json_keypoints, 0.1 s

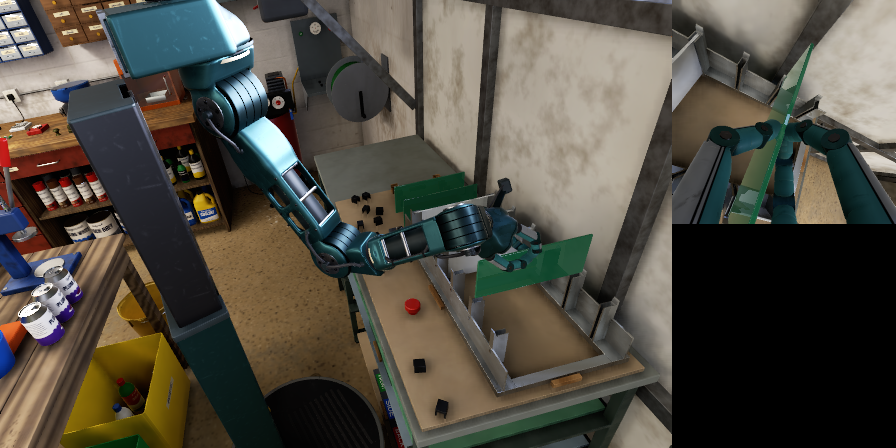R 483 -354 229, 70 -26 -67, -34 -94 1, 0, tips 0 -12 152, 5 3 149, -5 3 149. Base. Camera -77 -730 766, 33 75 -57, 86 -49 -14
{"arm": {"points": [399.1, -322.9, 308.4, 486.3, -344.9, 228.4, 479.5, -363.7, 228.6], "thumb": [0.0, -11.9, 151.6], "index": [4.8, 2.8, 149.2], "middle": [-5.0, 2.9, 149.1]}, "base": [0.0, 0.0, 0.000]}

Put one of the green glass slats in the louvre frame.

{"arm": {"points": [398.2, -322.2, 292.3, 495.8, -316.2, 212.1, 468.6, -391.2, 213.0], "thumb": [0.0, 32.0, 112.5], "index": [-35.9, -21.1, 93.3], "middle": [35.7, -21.0, 94.3]}, "base": [-0.2, 0.0, 0.000]}
